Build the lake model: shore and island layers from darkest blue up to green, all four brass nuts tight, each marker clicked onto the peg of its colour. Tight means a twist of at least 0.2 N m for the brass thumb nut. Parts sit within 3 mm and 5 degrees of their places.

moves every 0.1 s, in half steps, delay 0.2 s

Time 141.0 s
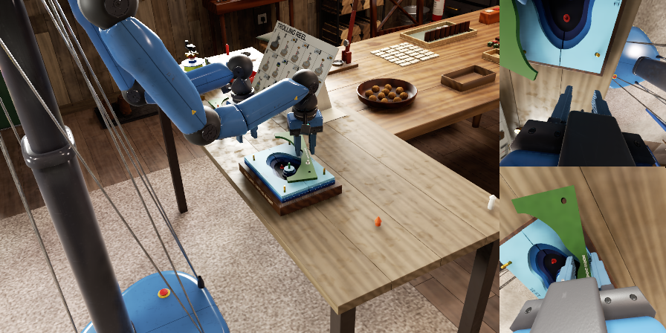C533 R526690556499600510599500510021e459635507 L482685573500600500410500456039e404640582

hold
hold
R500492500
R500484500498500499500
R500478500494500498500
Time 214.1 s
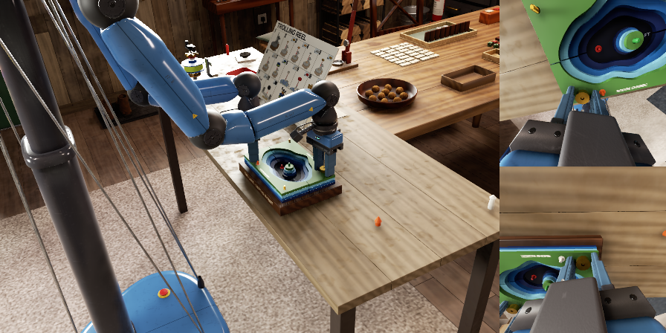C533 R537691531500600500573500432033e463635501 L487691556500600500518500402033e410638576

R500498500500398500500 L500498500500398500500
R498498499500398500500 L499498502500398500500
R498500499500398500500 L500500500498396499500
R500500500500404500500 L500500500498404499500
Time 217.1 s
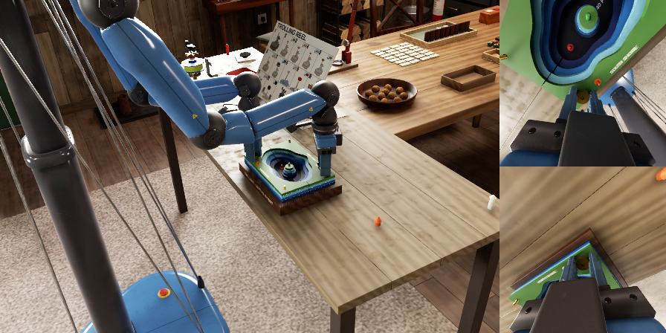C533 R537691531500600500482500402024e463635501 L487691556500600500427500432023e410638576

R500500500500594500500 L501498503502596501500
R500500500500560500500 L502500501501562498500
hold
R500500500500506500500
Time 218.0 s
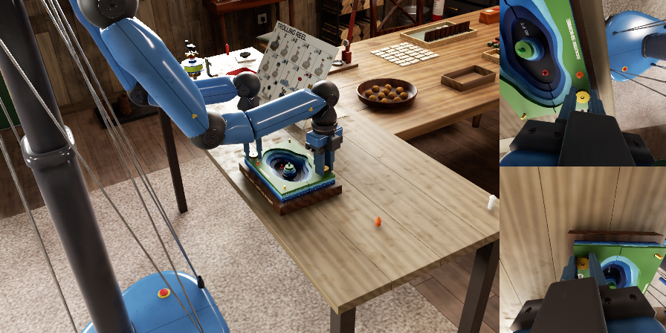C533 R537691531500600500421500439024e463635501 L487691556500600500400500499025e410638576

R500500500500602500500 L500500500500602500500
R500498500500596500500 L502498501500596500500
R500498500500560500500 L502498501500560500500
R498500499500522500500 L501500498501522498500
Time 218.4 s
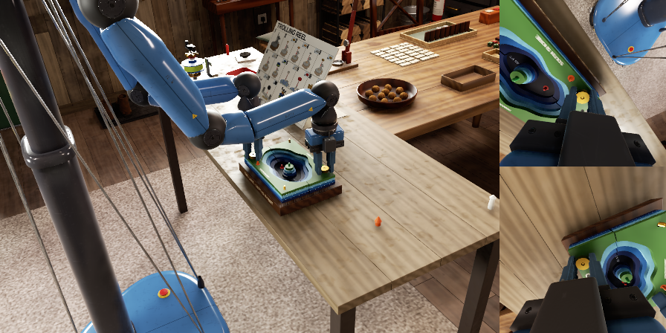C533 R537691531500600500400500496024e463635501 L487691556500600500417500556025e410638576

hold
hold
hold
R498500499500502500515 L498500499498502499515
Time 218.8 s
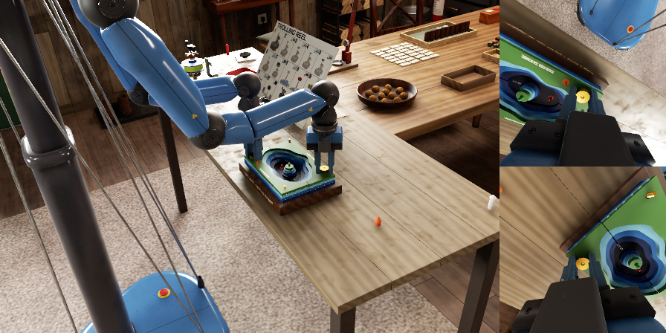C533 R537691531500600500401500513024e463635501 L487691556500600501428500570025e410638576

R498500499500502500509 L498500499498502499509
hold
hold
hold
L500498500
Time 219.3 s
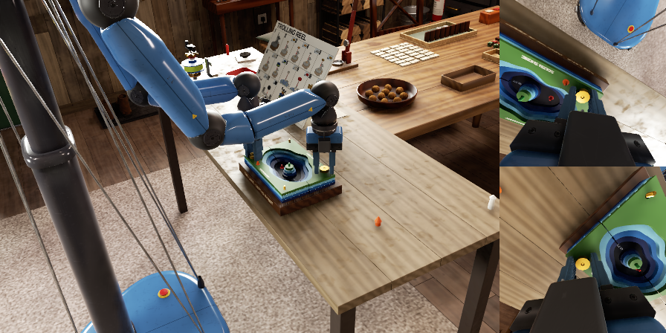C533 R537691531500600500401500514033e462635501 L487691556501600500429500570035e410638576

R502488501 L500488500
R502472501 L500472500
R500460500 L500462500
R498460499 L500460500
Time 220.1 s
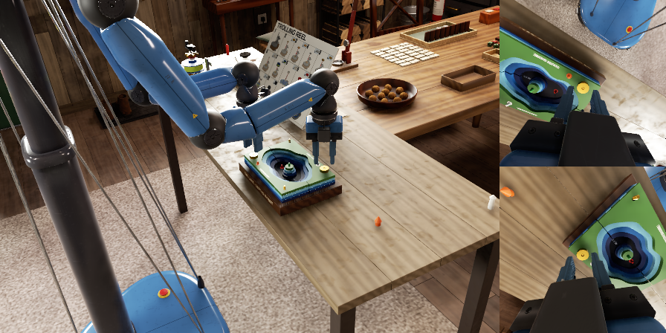C533 R537682531500600500401500514033e463635501 L487682556501600500429501571034e411638576

hold
B502502500
B506508500
B513517500
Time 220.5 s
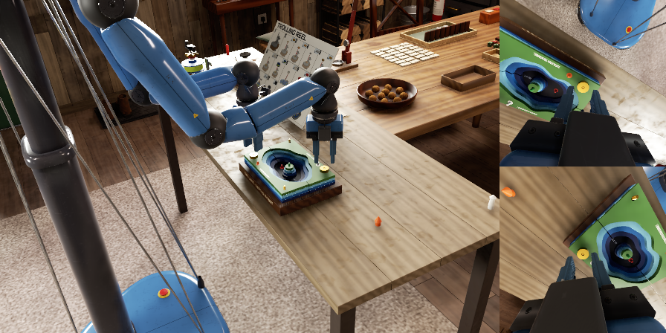C533 R537682531500600500401500514033e463635502 L487682556501600500429500571034e411638576

L501500506499500502500 B520525500
B525532500
B529537501
B531540501
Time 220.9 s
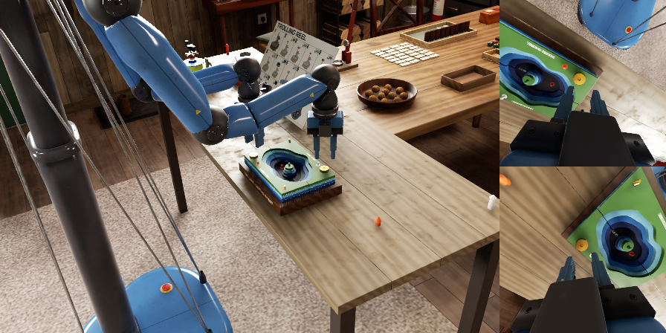C533 R539682541500600501401500514033e466635514 L490682565500600500429500571034e414638589

B532540500
B530539500
B527535500
B523530500
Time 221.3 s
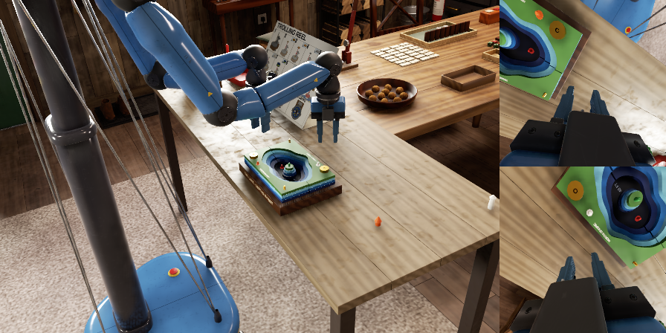C533 R544682564500600500401500514033e471635537 L495682589500600500429500570034e419638611

B519524500
B512516500
B505506500
L497498493
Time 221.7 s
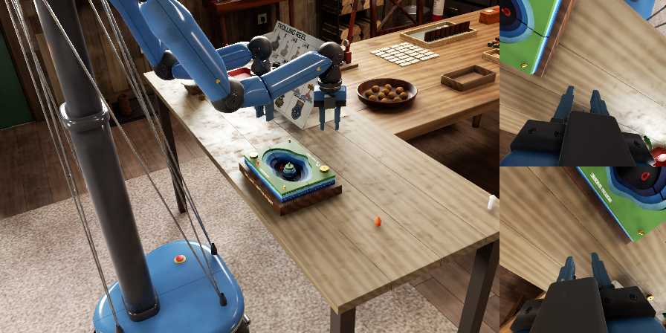C533 R547683580500600500401500514033e474635550 L498682605500600499429500570034e422638624

hold
hold
hold
hold
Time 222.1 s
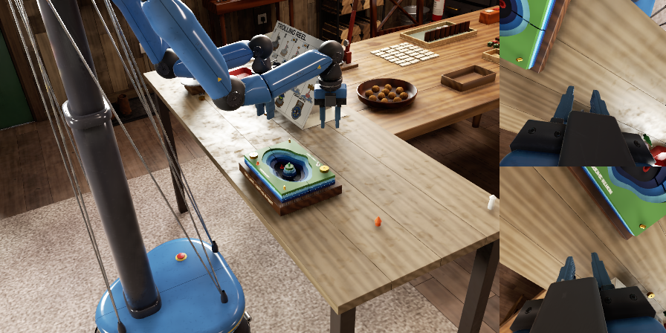C533 R547682579500600501401500514033e474635550 L498682604500600500429500570034e422638624

hold
hold
hold
hold
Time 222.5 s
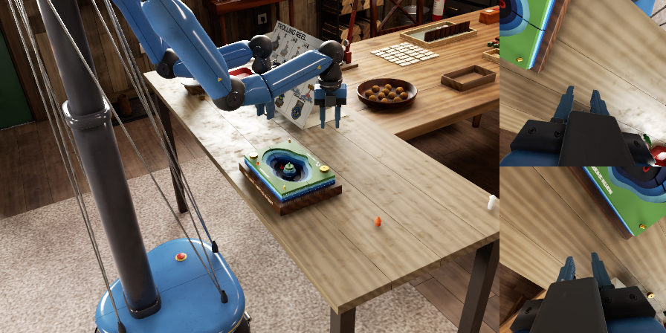C533 R548682580500600500401500514033e474635550 L498682605500600500429500570034e422638625

R489502516500494500506 L491500513500492500506
R477504537500486500500 L480504532501484498500
R462508561500476500500 L466506552501476498500
R451510578500470500500 L456506567498468499500
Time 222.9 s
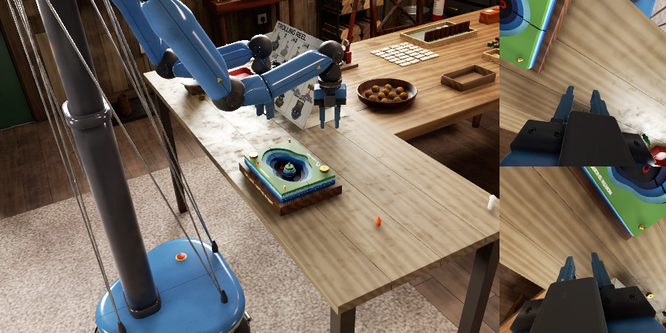C533 R545683583500600500400500509033e473635551 L496683608500600500425500566034e419639626

R445510586500466500500 L451508573500464500500
R442510587500466500500 L450510572500464500500
R442512587500466500500 L451508571500462500500
R444512588502464501500 L453508572500462500500
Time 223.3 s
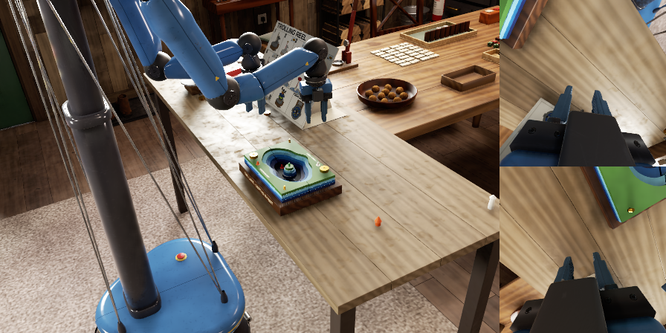C533 R533685602500600500401500484039e468636556 L486684623501600500410501544040e407642631

R446512589502464501500 L453510575502464501500
R446512589500466500500 L450510575502464501500
R444512588500466500500 L451508573500462500500
R444512588502466501500 L451508573500462500500
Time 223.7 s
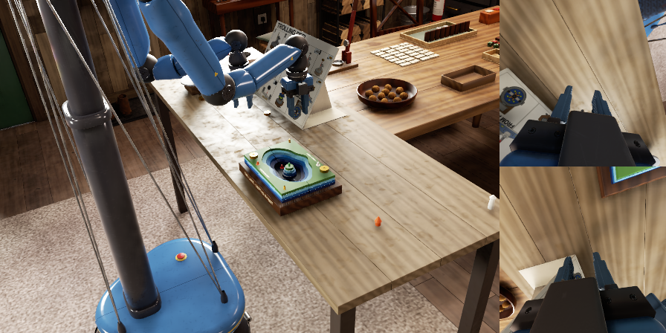C533 R523688619500600500408500461039e465634564 L476686637501600500402501520040e396643633

R444510588503464499500 L450508572502464501500
R444510588502464501500 L451508573502464501500
R445512586502466501500 L453508575500462500500
R449514581500468500500 L451508573500462500500
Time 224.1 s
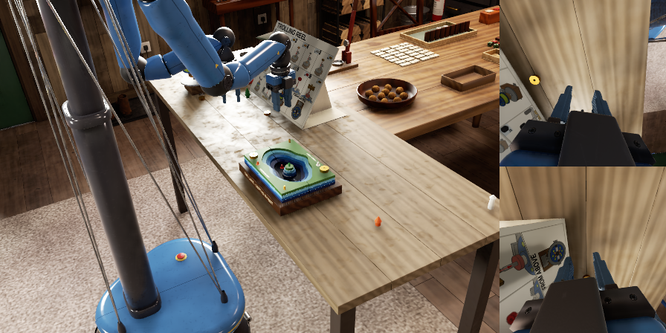C533 R508691641500600500424500435039e464630575 L464688656501600500401501488040e388644632

R459518562500476500500 L451508573502464501500
R474516541503484499500 L451510573502464501500
R489512519 L451508573502462501500
R498508506 L451508573502462501500
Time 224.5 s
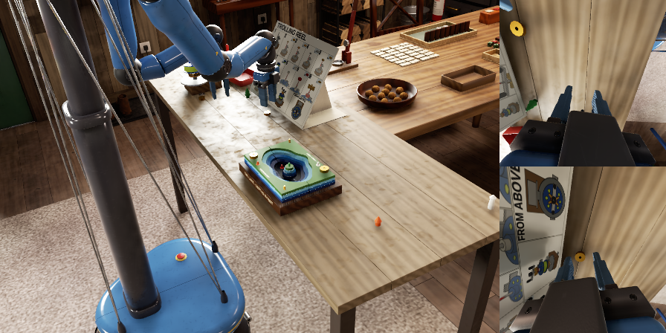C533 R499695655500600500438500421039e463625584 L453690672501600499408501460040e386643629

R500504500 L453508575502464501500
L453508575502464501500
L454510573502464501500
L456514567501464503500
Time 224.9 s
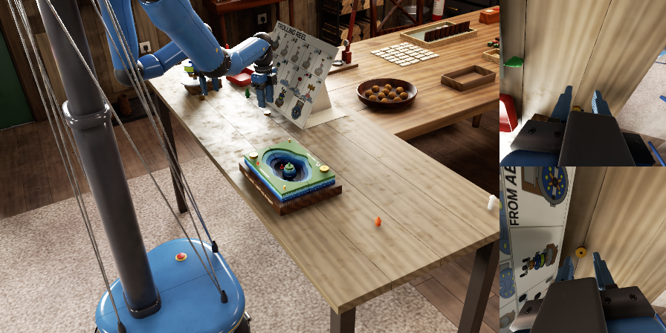C533 R499696656500600501439501421039e463625585 L443692686501600500421501438040e388643629

L465514554501472503500
L477514537502484501500
L490512522502492501500
L497508508
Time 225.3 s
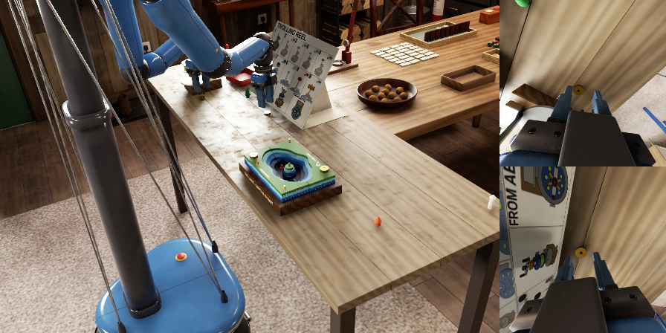C533 R499696656500600501439501421039e463625585 L434695700501600500438500421040e391644633

L500504500
hold
hold
hold
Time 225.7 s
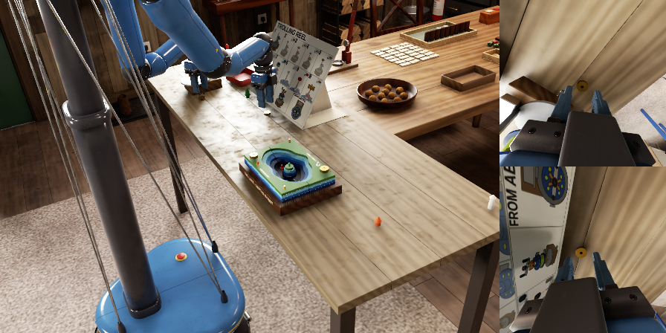C533 R499696656500600501438501421039e463625585 L433697701500600500440500420040e391644633

R502514501
R502530504
R502538504
R501538503
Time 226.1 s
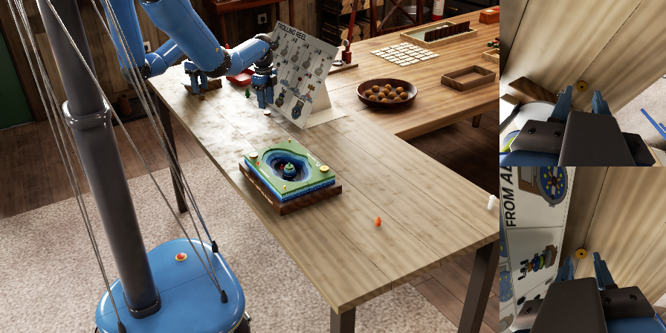C533 R499701656500600500438500421039e464623586 L434697701500600500439500420040e391644633

R502530501
R500520500
hold
hold
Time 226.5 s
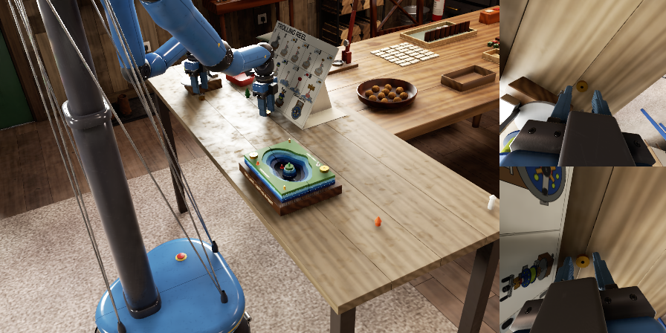C533 R500706656500600500439500421039e465621589 L434697701500600500439500420040e391644633

R498500499500500500461
hold
hold
hold
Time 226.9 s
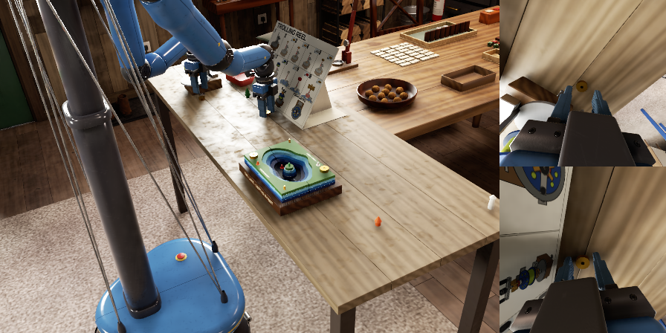C533 R499707656500600501438500421027e465621589 L434697701500600500439500420040e391644633

hold
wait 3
R501482498
R502468494500498500500
R502464472500490500500
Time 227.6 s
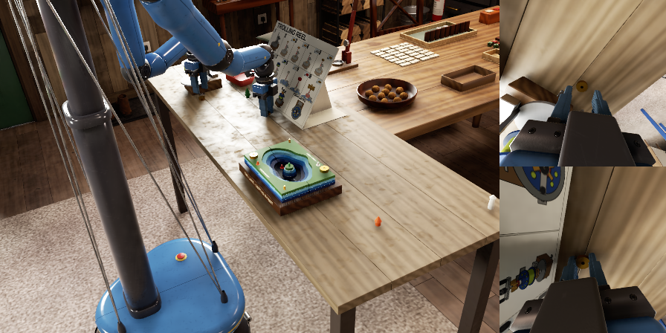C533 R499706656500600500439500421025e465622588 L434697701500600500439500420040e391644633

R502468445499482502500
R505474419500474500500
R506480400500468500500
R506486392497466501500
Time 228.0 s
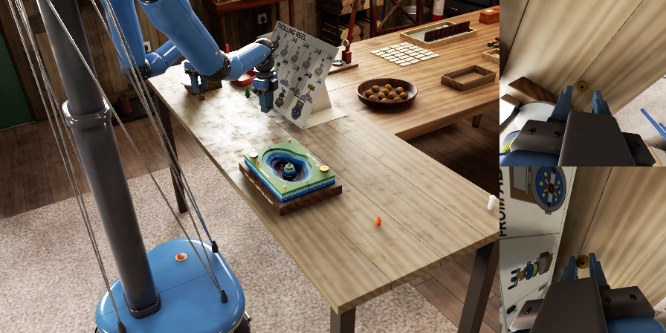C533 R500698648500600501447501415025e461631576 L434697701500600500439500420040e391644633

R506486392497464501500
R506486392498464499500
R506488392498464499500
R506488392497464501500
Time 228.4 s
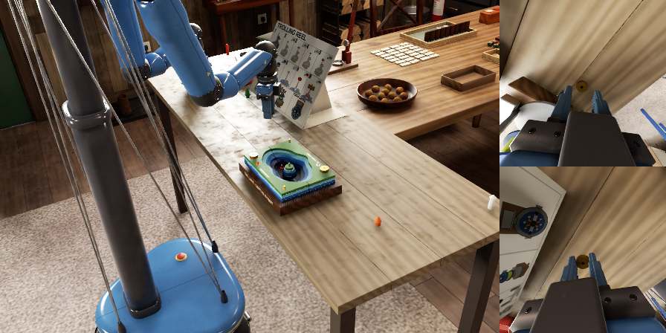C533 R502695625500600501471501404025e454639557 L434697701500600500439500420040e391644633

R505486391499464502500
R506486392500466500500
R506486392498466499500
R506486392498464499500
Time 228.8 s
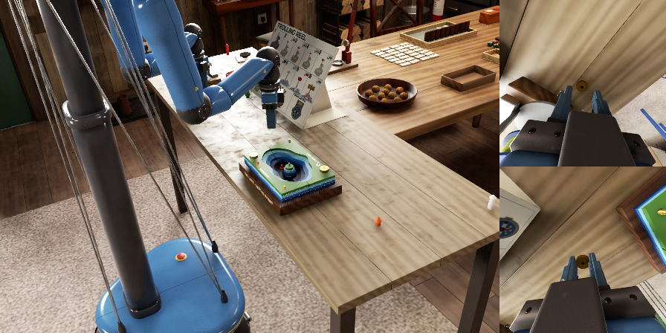C533 R503692601499600501497501400025e446643543 L434697701500600500439500420040e391644633

R506486392498464499500
R508486391497464501500
R508486391497464501500
R506488392498464499500
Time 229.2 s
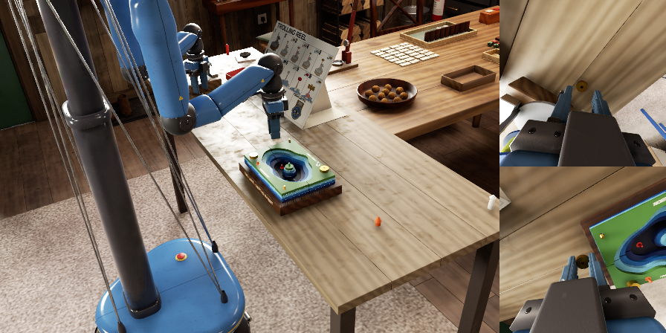C533 R504688578500600501524501403025e437644535 L434697701500600500439500420040e391644633

R506488392498466499500
R508486391498466499500
R508486391498464499500
R506486392497464501500
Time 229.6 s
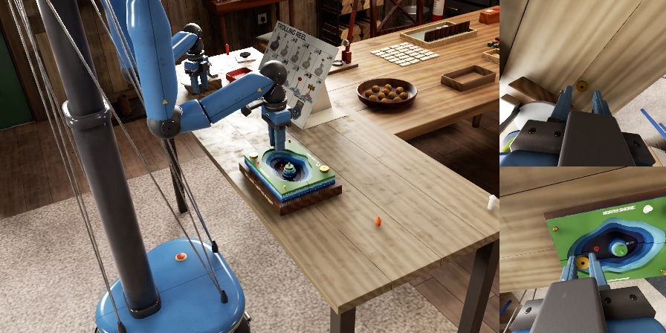C533 R506685554500600501549501413025e430643534 L434697701500600500439500420040e391644633

R506486392497464501500
R508488394497464498500
R506492397497466501500
R505498419497474501500
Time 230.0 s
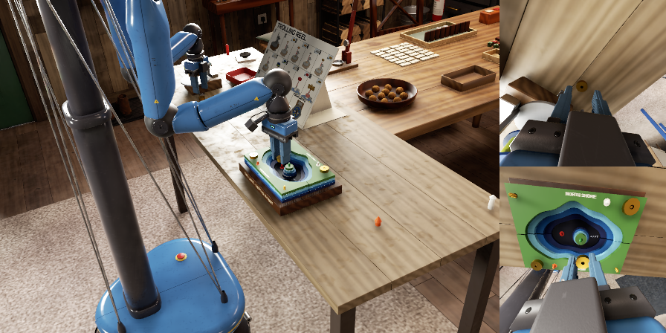C533 R508682528500600501573501432025e431643536 L434697701500600500439500420040e391644633

R506504443498482499500
R502508470
R501508491
hold
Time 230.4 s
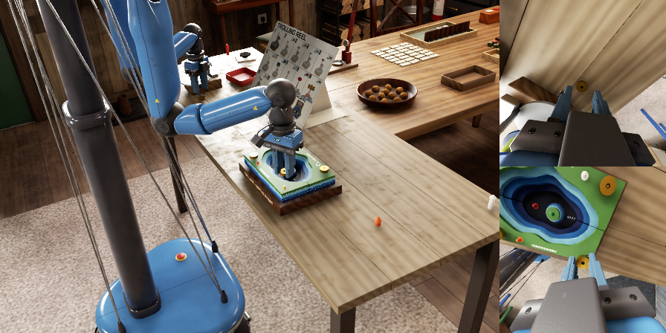C533 R508682515500600501582501443025e434643536 L434697701500600500439500420040e391644633

R500500500
hold
hold
hold
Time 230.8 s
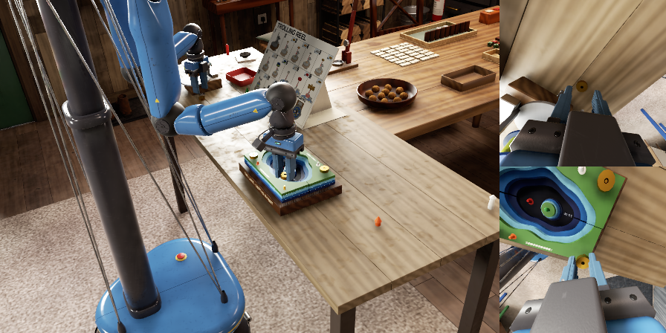C533 R509683515500600501582500443025e434643536 L434697701500600500439500420040e391644633

R497508493
R494514488
R494516491
R496516495
R498514496
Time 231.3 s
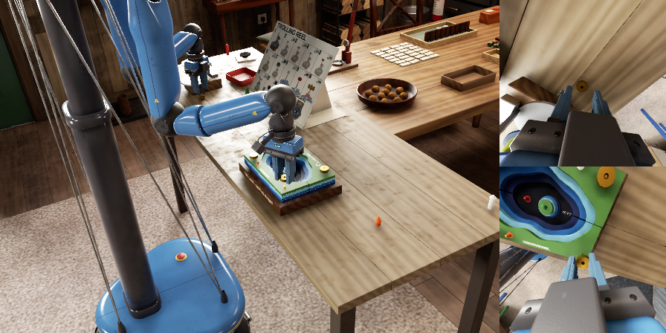C533 R508686513500600501582500443025e433643537 L434697701500600500439500420040e391644633

R499512497
R500510500
R500508500
R500508500
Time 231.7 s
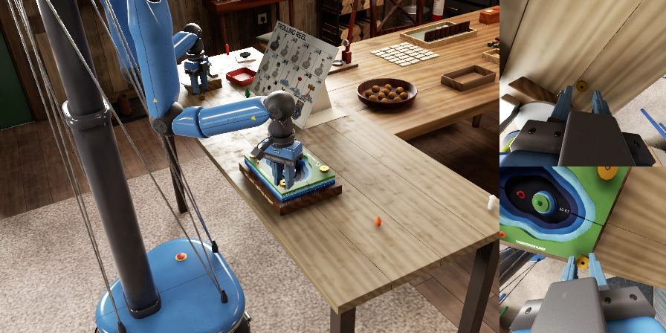C533 R508688513500600501582500443025e433643537 L434697701500600500439500420040e391644633

R500506500
hold
R500502500
hold
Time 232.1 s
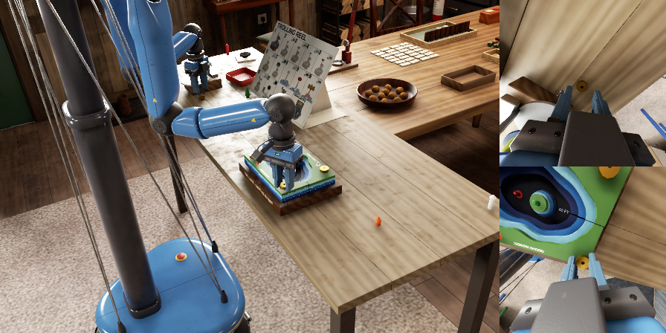C533 R508690513500600501582500443025e433643537 L433697701500600500439500420040e391644633

hold
L502514501
L501528503
L499536502
L499538502
L500530500
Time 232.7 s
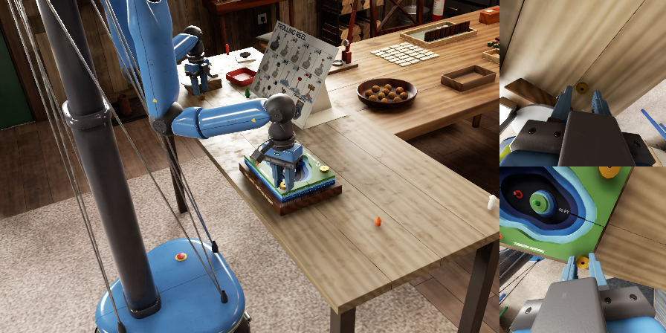C533 R508690513500600501582500443025e433643537 L434701701500600500439500420040e391644633

L500518500
hold
hold
L500500500501500498460
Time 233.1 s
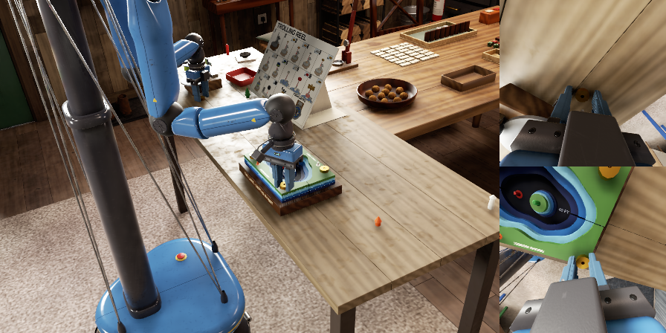C533 R508690513500600501582500443025e433643537 L433707701500600500439500420040e392644633

hold
L501498498500500500500
hold
hold
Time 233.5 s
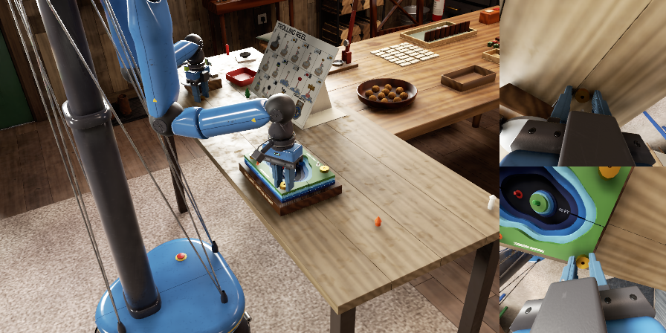C533 R508690513500600501582500443025e433643537 L433707701501600500439501420037e391644633

hold
hold
L500500500
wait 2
L501486498
L506472492500498500500
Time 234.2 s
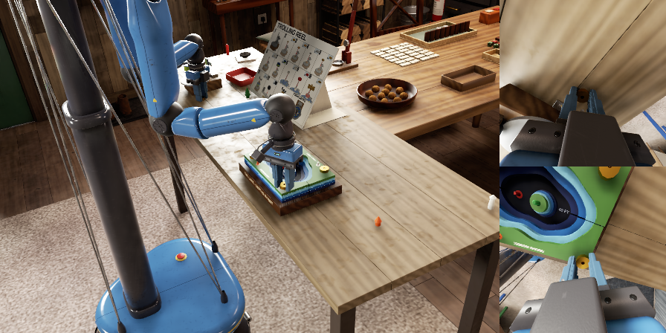C533 R508690513500600501582500443025e433643537 L433706701501600500439501420023e391644633

L521470470500488500500
L535476446500478500500
L546480430500472500500
L554482418498468499500
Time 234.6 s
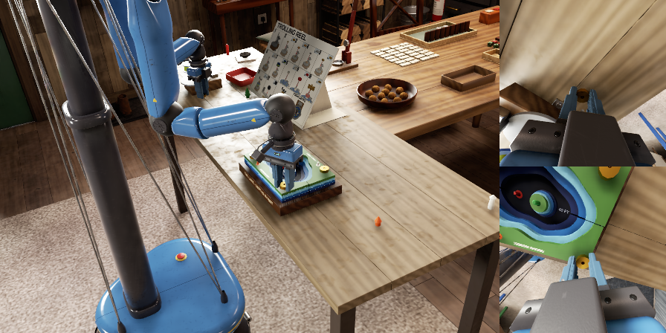C533 R508690513500600501582500443025e433643537 L438701695500600501447501415023e390644630

L557484415498464499500
L557484415497464501500
L558484416498466499500
L558484413498466499500
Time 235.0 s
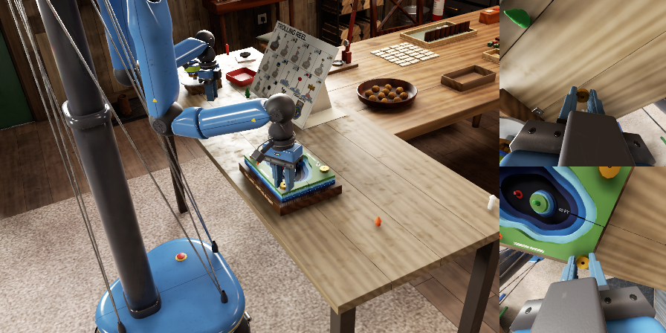C533 R508690513500600501582500443025e433643537 L450697677500600501470501404023e386643629

L558484413498464499500
L559484415498464499500
L557486415497466498500
L557486415497466498500
